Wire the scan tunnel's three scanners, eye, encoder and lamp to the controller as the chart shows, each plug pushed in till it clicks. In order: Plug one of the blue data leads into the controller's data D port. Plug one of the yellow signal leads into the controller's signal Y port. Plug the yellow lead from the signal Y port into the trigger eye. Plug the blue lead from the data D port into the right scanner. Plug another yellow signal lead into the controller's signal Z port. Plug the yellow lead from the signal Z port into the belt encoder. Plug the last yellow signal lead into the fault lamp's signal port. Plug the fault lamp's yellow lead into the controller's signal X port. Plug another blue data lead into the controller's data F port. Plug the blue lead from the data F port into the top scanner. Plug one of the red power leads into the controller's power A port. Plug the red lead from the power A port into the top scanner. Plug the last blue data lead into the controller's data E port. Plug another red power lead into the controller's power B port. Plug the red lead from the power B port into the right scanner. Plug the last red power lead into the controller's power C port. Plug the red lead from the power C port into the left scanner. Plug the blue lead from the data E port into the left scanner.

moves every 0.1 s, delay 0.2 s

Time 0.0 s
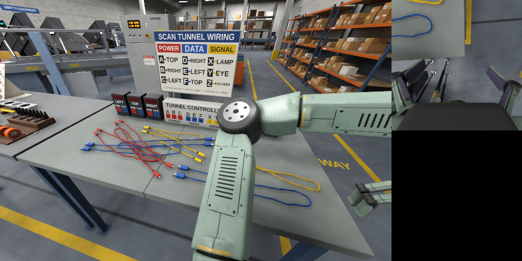C534 R605581287500600500594500467120e526545324 E520534

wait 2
R500500498498499500500
R499501495496497499500e496500501
R499501491493495498500e492500502
R498501487490493498500e489500503
R498499483486491498500e487502504
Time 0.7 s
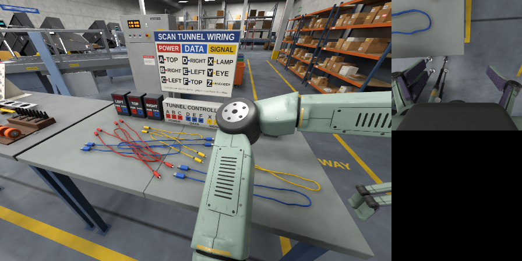C534 R605582285501600495596497471120e525545324 E520534

R498498480483488498500e484502504
R498494477480485498500e481504505
R498490474477482498500e478503505
R499484472473479499500e475504505
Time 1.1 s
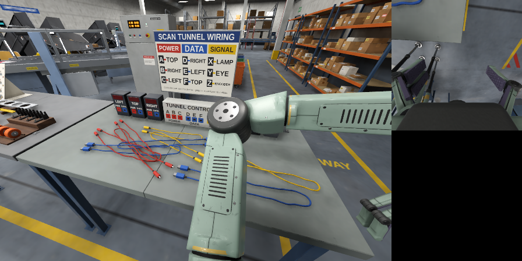C534 R604581277507596474599490488120e519546326 E520534

R501478472470477500500e472504504
R503471474467475502500e471504503
R505463478464472504500e468505503
R507454484460469506500e465506502
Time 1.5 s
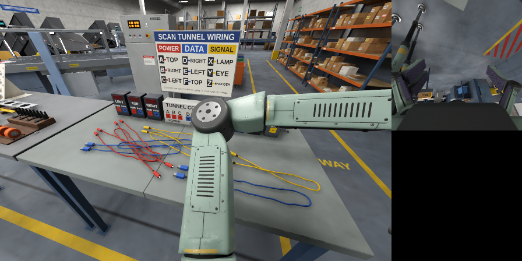C534 R604572265521579443597492524120e508546327 E520534

R510447493456467508500e462507500
R512443504454467510500e461508499
R514439518450465512500e459508497
R513439533448466513500e458508495
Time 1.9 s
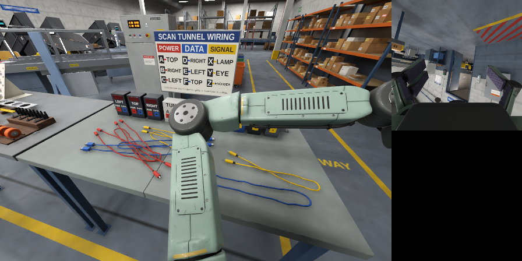C534 R608552262547541422575529560120e493547327 E520534

R512443549444465514500e457508492
R509451564441466515500e458509490
R504461578439466515500e457508487
R498473588438466514500e458507484
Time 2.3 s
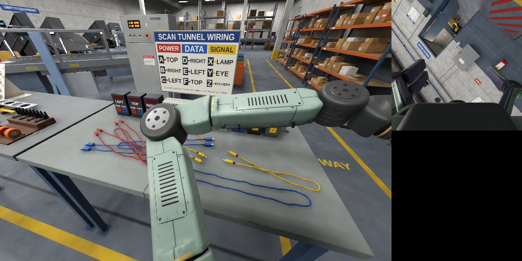C534 R613529280579499438536583543120e476549323 E520534

R492485588442467512500
R489492586446468510500
R486492585450468506500
R483492579456470503500
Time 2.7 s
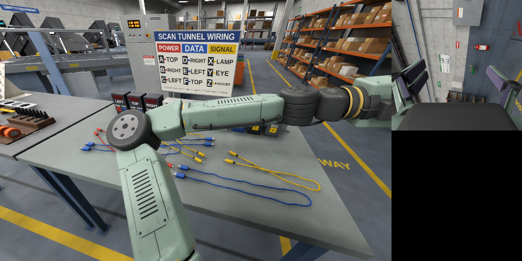C534 R610521315598484491514596474120e462549316 E520534

R477492577457470500500
R470495572458470498500e496494495
R463499564459470496500e497494495
R459504554462471495500e497493494
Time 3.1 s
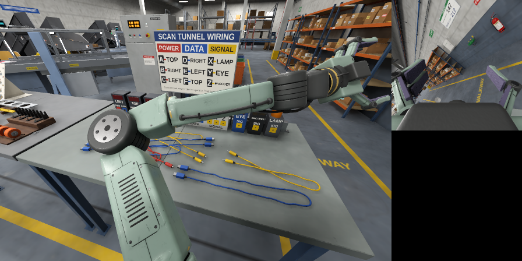C534 R601518346592495539533565431120e458547312 E520534

R456509545464472494500
R454512536465472493500
R453514527467473493500e498491493
R454515518469475494500e499492494
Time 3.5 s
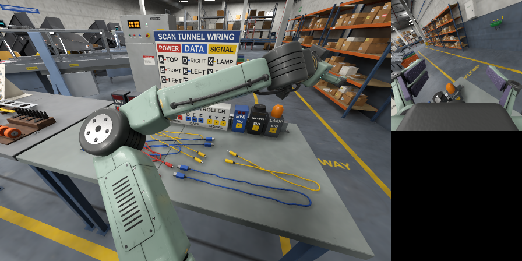C534 R584522365571516568565522427120e457544310 E520534

R458514510473477495500e499492495
R461514505476478496500e500492495
R462513501478479496500e500492495
R464512499480480496500e499494495
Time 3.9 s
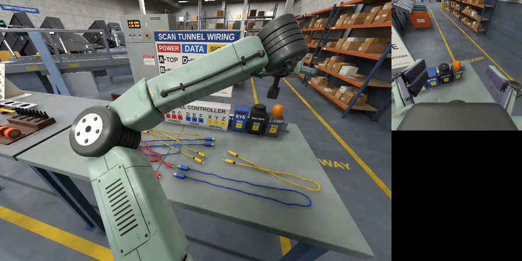C534 R566528370549541577586491450120e456542308 E520534

R465509498482481496500e499494495
R469507497485482496500e500494496
R472505498487483496500e500495496
R476503499490486496500e500495496
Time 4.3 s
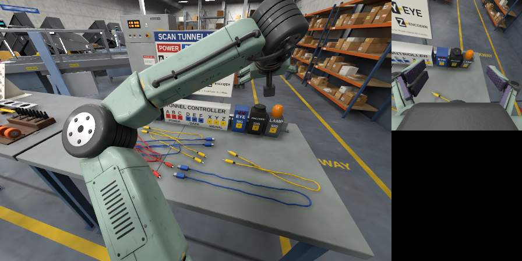C534 R552532369532557575594475478120e455540306 E520534

R482503499493489497500e499497497
R487501500495492498500e500497498
R493501499497495499500e501498499
R497500500
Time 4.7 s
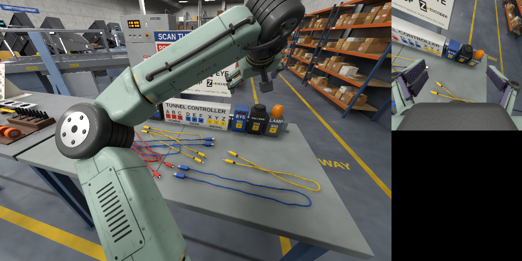C534 R544533369523564573595469497120e454539304 E520534

R499500500
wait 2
B501501500
B502505501
B504511502
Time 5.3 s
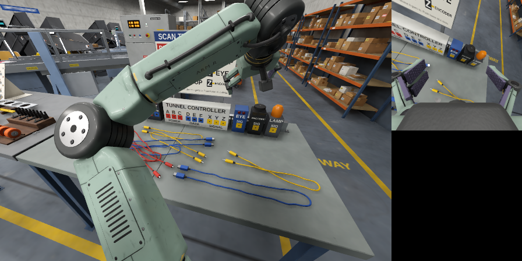C534 R543533369522565573595469499120e454539304 E520534

B506518503
B509524504
B511528504
B513533505
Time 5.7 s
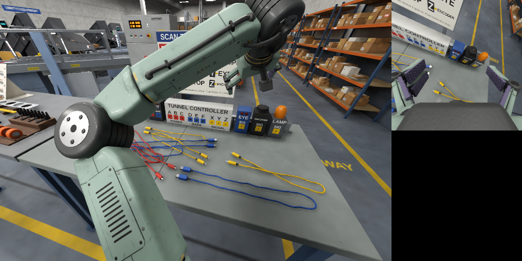C534 R543533369522565573595469499120e453539305 E520534

B514537506
B515540507
B516542507
B517543506
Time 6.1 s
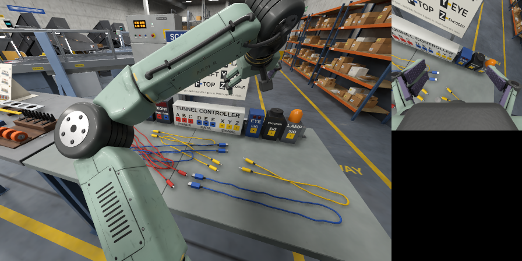C534 R543533369522565573595469499120e452539306 E520534

B517545507
B517545507
B516542507
B515540506
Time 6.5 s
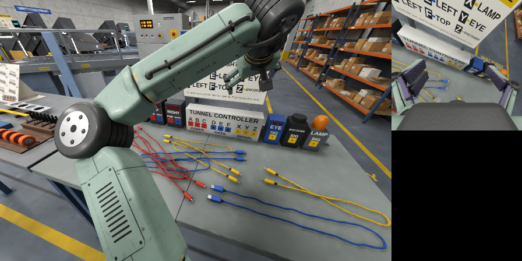C534 R543533369522565573595469499120e452539306 E520534

B514538506
B513535506
B512531505
B509525504
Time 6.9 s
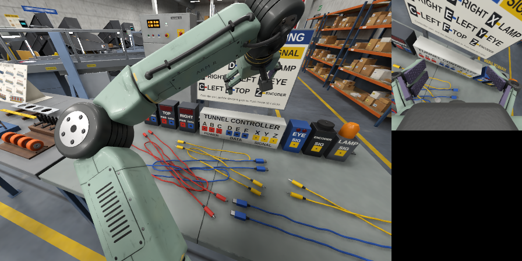C534 R543533369522565573595469499120e453539305 E520534

B507519503
B505514502
B503508501
hold
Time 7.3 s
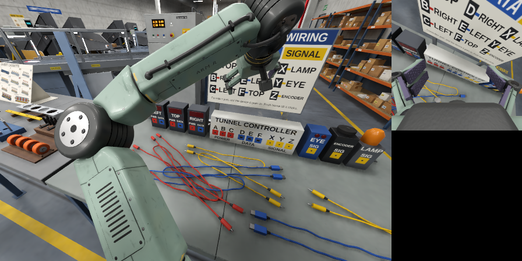C534 R543533369522565573595469499120e454539304 E520534

hold
hold
hold
hold
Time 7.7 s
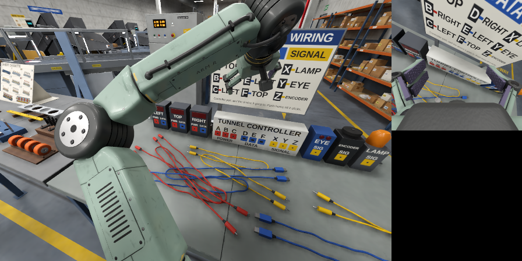C534 R543533369522565573595469499120e454539304 E520534

E493506
E472525
E445549
E426566
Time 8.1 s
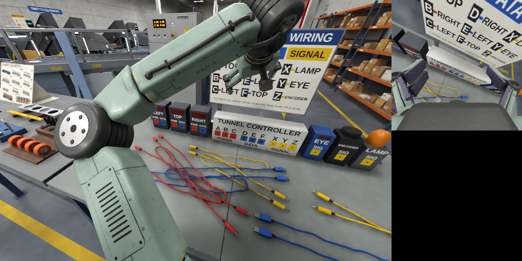C535 R541533369521565573595469500120e453538304 E519535

E428565
E450545
hold
hold
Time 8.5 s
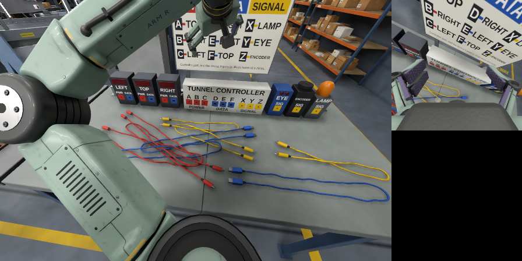C549 R502528378501565576591469526120e435533291 E503549

hold
hold
hold
hold
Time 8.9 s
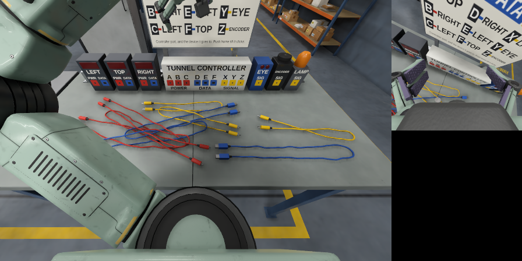C552 R494527378496565576590469531120e431532288 E500552

R507512498498505500460e497517513
R514525497495512501460e495530521
R521539497490524503460e494537522
R524545496486532505460
R527549494484539507460e501531521
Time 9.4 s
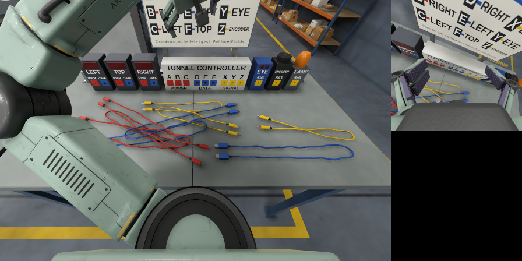C552 R499536377507570571595473517109e430542294 E500552

R528551495483541509460e506527523
R528551496485542511460e514522528
R530550495487542514460e521519533
R532550495489543516460e526516534
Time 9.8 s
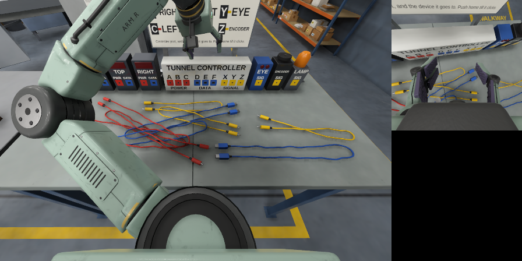C552 R510556375530586542593483468073e432553304 E500552

R534549494491542517463e532512535
R536547493494541517500e534504531
R536543493496538517500e534497526
R535536492499529513500e530497521
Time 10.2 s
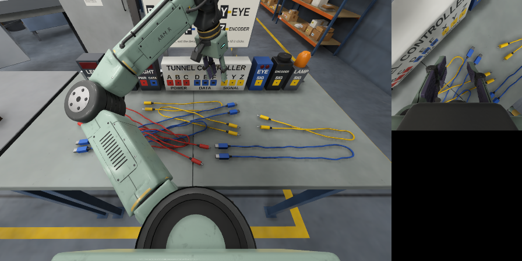C552 R524577373525596512561494421037e444559317 E500552

R533530492500520509500
R525520494500510504500
R517512496
R508505498501500500500
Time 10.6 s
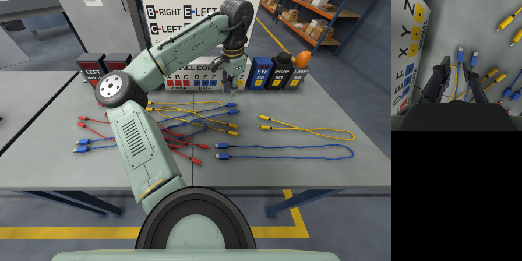C552 R537589370513599504534500406027e455559325 E500552

hold
R500500500
hold
R499501500
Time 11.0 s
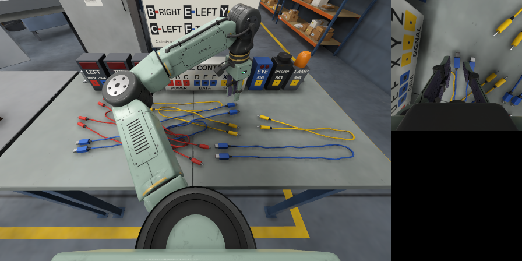C552 R539591370513599505534500406027e456559326 E500552

R494510498500503500500
R489519497499506500500
R489524497499505500500
R493522498500503499500
R497517499e495508498
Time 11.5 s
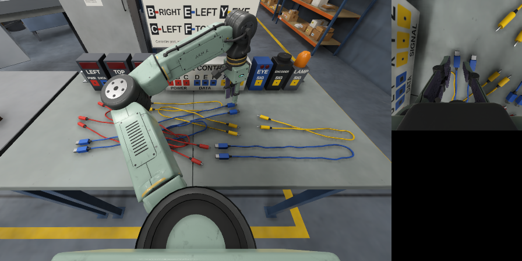C552 R536596369513599504529500404027e453564325 E500552

R499510500500500500500e498502499
hold
hold
R500503500
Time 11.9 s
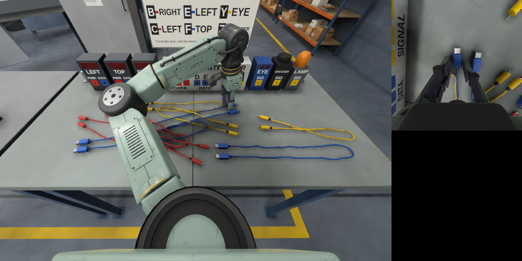C552 R535601369514599504528500404027e451566324 E500552

hold
R500503500499500500473
hold
hold
hold
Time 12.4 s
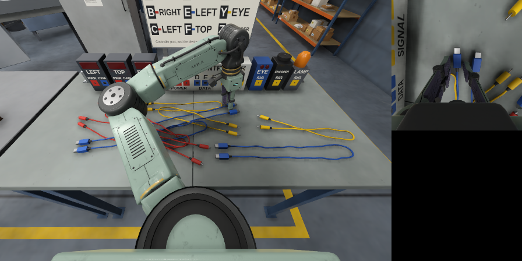C552 R535601369513599504528500404025e451566324 E500552

hold
hold
hold
hold
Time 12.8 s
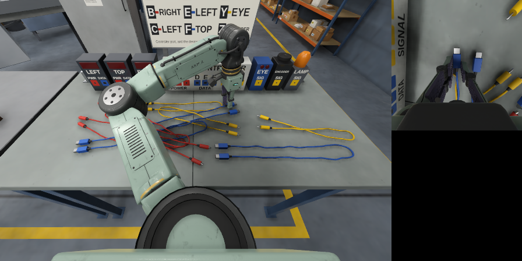C552 R535601369513599504528500404016e451566324 E500552

hold
hold
R501498498
R501494498
R501488499
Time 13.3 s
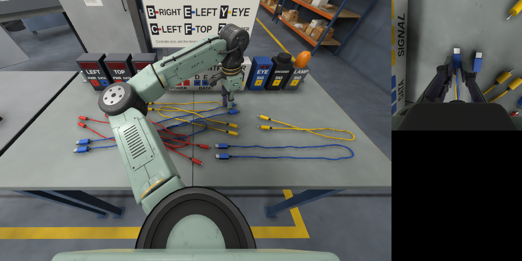C552 R535601369513599504528500404016e451566324 E500552

R500484500
R500488500
R500495500
hold
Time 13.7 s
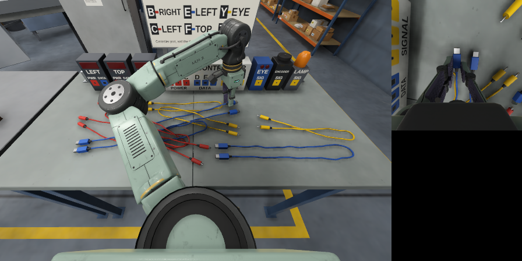C552 R535597368513599503528500404016e452564324 E500552

hold
R499487500500495500500
R496475501500488500500e501482497
R487470503500478500500e496476492
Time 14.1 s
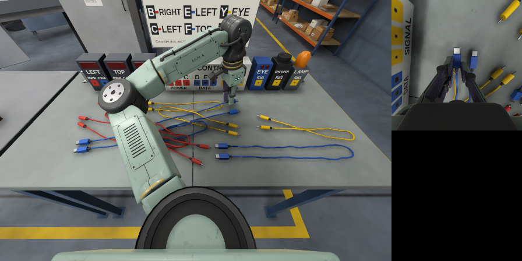C552 R535595368513599504530499405016e452563324 E500552

R477474506500469500500
R469482509500462500500
R465489510500458501500e484485484
R463495511499458501500e484486483
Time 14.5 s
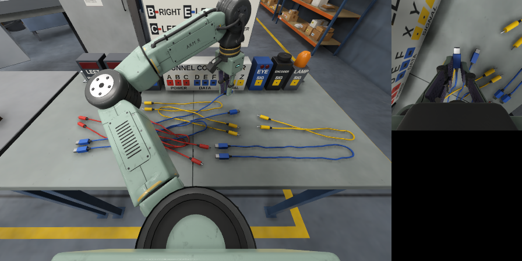C552 R527584370511599509565499424016e449555320 E500552

R462499511499459501500e485487483
R463503512500461501500
R464506513500465501500
R468513515500473500500
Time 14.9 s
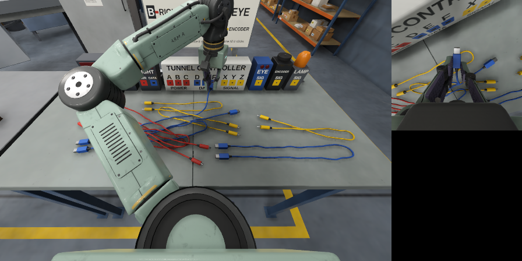C552 R512583375504599512596500473016e442550313 E500552

R475518516500483500500
R486519513500492500500
R495515508e499505501
R500509505e501501501
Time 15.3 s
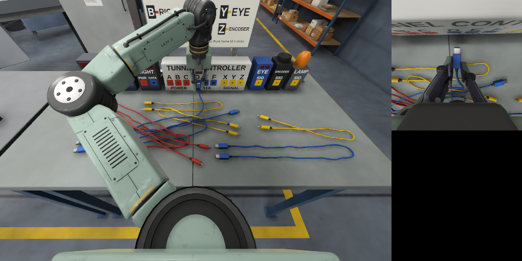C552 R501589381500599512600500500016e439552311 E500552

R500503504
hold
R500500501
hold
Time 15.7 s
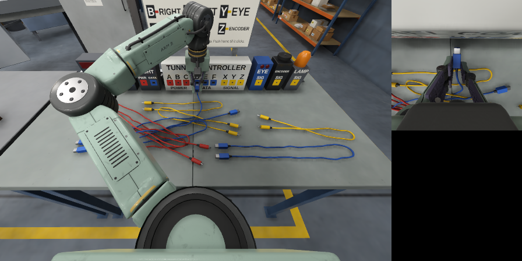C552 R501592382500599512600500501016e440553312 E500552

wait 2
R501499504
R501499508
R501500510
R500500510
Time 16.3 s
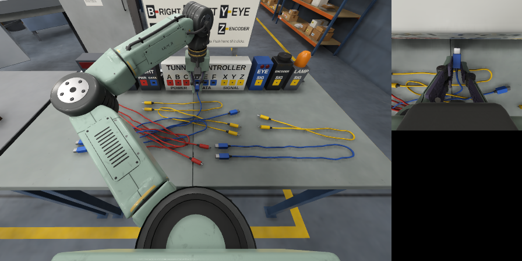C552 R501591384500599512600500500016e441553313 E500552

R500500511
R500500513
R500500514503500500500
R501500514506500500500
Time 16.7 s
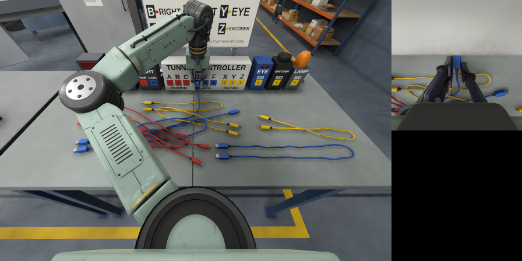C552 R501591388500599512600500501016e443553315 E500552

R501500512507500500500
hold
R500499505502500500500
R500499502500500500500
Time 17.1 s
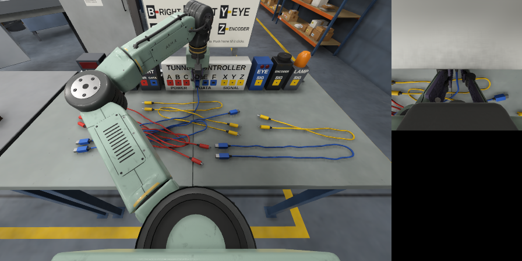C552 R501592390500599515600500501016e444554316 E500552

R501499500499500500500
R501499498498500500500
hold
hold
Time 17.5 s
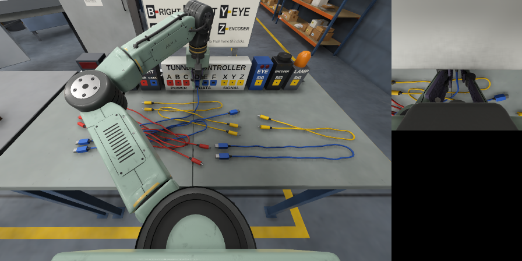C552 R501592390499599513600500501016e444553316 E500552

R500500498499501499511
hold
hold
R500499500500500500500
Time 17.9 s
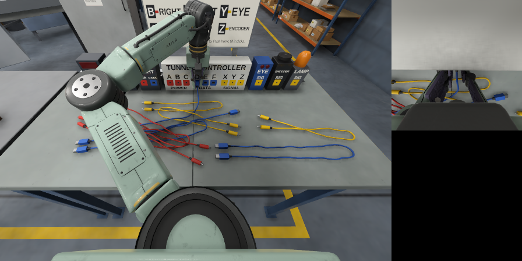C552 R501592390500599512600500500018e444554316 E500552

R500498499e500496499
R498487494e498490495
R493477489500498500500e495487491
R481476484500491500500e488487484
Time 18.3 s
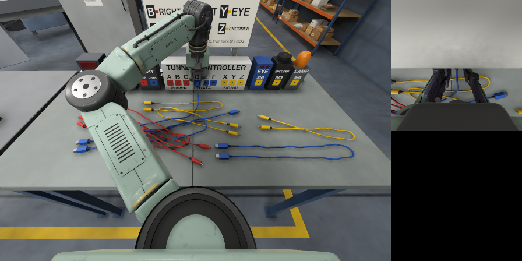C552 R501591389500599512600500500027e444552315 E500552

R469482481500483500500e481489477
R460489479500471500500e478489473
R459494479500462500500e479490472
R458498481500457501500e482489473
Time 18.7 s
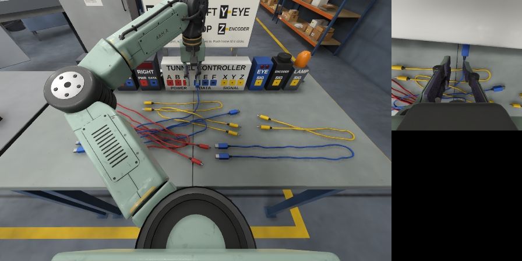C552 R492582382498599512599500517027e437547306 E500552

R459499482500457501500e485490474
R457500481500455500500e486490474
R458503481500455500500e487492474
R458507482500456500500e488494476
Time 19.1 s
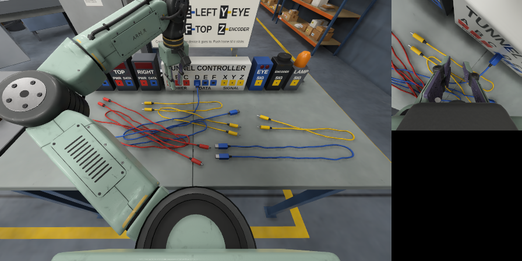C552 R475581374491599510571500570027e430543295 E500552

R459510482499459501500e489496477
R462514483499468501500e488502479
R466518485500478501500e488505480
R474518489500488500500e489507483
